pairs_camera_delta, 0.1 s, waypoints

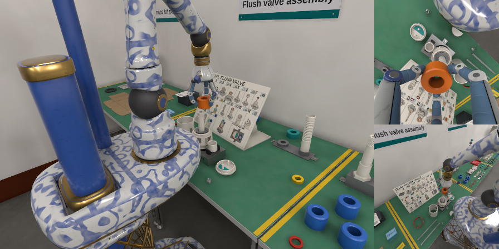R 70 -94 917, 9 90 43, -70 -25 67, 50, tips 0 -33 146, 28 16 146, -29 17 146. Base. Camera 593, -8 -89 -45

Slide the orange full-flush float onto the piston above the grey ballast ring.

position x=-19 y=+8 z=+18 rotation rx=+0.0 ry=-0.9 rz=+0.1 grip=-14 thumb thumb_x=+0 thumb_y=+16 thumb_z=-6 index index_x=-20 index_y=-13 index_z=-8 middle middle_x=+20 middle_y=-12 middle_z=-8 | base forward=-1 left=-1 turn_left=+0.0
